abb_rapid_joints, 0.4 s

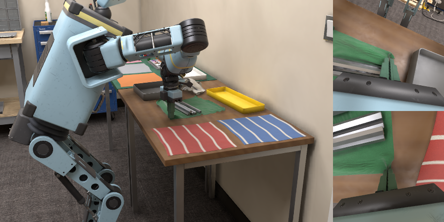R joints 136 25 -128 125 -94 57 -97, 375 -113 798, -1 0 -100, 21 -98 0, 2. L joints 104 28 -91 90 -66 93 -107, 404 94 816, -61 -14 -78, -22 98 -1, 2. Torso joints 377. Base. Camera -106 -1612 1381, 28 90 -34, 95 -30 -1
T_ROB_R: MoveAbsJ [135.5,24.9,-127.6,124.5,-94.3,56.6,-96.5], vmax, fine, tool0;
T_ROB_R: g_MoveTo 1.7;
T_ROB_L: MoveAbsJ [104.0,27.9,-90.7,89.8,-65.9,92.6,-106.5], vmax, fine, tool0;
T_ROB_L: g_MoveTo 2.1;
Set_torso [376.6];
Set_base [0.0,0.0,0.0];

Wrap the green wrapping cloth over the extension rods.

T_ROB_R: MoveAbsJ [135.6,24.8,-127.6,124.5,-94.3,56.7,-96.5], vmax, fine, tool0;
T_ROB_R: g_MoveTo 0.0;
T_ROB_L: MoveAbsJ [105.9,29.8,-92.3,98.1,-75.6,87.1,-100.7], vmax, fine, tool0;
T_ROB_L: g_MoveTo 0.0;
Set_base [-0.1,0.0,0.0];
